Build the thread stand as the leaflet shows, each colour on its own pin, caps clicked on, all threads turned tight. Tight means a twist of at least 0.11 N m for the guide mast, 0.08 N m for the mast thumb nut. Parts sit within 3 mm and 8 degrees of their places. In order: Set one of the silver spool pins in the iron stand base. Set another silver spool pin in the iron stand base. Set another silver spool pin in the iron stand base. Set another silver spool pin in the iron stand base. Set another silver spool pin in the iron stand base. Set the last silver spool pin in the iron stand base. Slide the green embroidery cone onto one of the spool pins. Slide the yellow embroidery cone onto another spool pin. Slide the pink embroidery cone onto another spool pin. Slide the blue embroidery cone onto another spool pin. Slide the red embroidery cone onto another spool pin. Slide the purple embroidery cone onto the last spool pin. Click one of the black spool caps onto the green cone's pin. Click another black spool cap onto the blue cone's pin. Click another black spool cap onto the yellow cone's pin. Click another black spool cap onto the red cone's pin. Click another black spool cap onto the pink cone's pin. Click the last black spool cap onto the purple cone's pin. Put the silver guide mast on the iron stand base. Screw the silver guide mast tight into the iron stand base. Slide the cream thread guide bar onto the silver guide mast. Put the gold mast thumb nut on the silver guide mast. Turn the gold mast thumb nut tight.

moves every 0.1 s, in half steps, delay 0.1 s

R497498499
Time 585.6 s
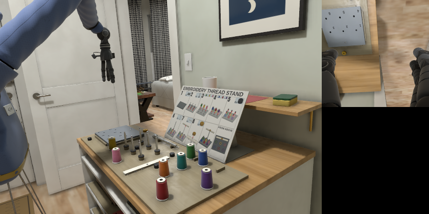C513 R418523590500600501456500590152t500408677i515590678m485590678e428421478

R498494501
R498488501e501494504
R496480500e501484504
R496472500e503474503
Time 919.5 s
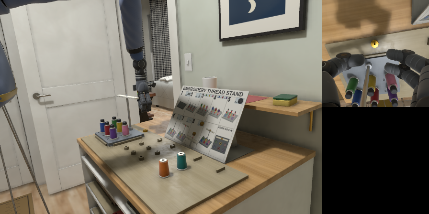C513 R470572559499600500536500407038t500468659i515529660m485529660e474422468

R496598501
R498578501
R497554499
R498522501
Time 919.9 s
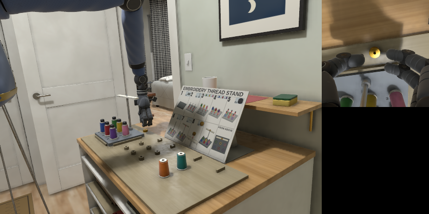C513 R470592559500600500536500407038t500468659i515529660m485529660e474437472

hold
hold
hold
hold
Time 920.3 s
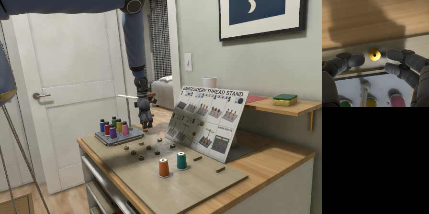C513 R469593559500600500536500407038t500468659i515529660m485529660e474439473

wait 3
R496512500
R495524498
R495528498
R498522501
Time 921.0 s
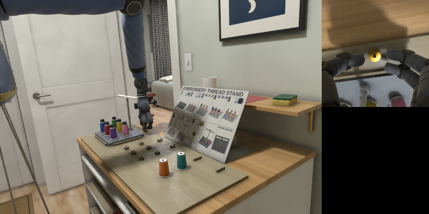C513 R469596559500600500536500407038t500468659i515529660m485529660e474441473

R496514500
hold
hold
hold
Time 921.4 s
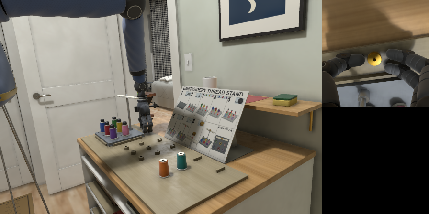C513 R469600559500600500536500407038t500468659i515529660m485529660e474444474

Rt500507500i500495500m500495500
hold
Ri500495500m500495500
Rt500500499i500495500m500495500
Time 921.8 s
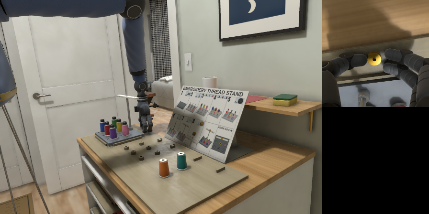C513 R469599559500600500536500407029t500474659i515525660m485526660e474444474

Rt500497500i500495500m500495500
Ri500495500m500495500
Ri500495500m500495500
Ri500495500m500495500
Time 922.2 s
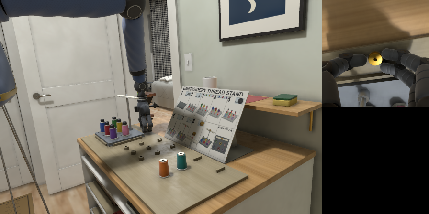C513 R469599559500600500536500407026t500472659i515520660m485520660e474444474

Ri500495500m500495500
Ri500494500m500495500
Rt500504499i500499499m500500499
Rt500507498i500498498m500499498
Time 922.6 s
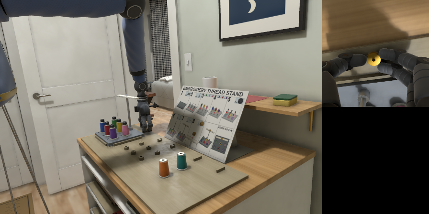C513 R469599559500600500536500407021t500472659i515515661m485515660e474444473

Rt500508497m500498498
Rt500505498i500497498m500498499
R498486501499498498500i500496498m500497499
R498468501499496498500
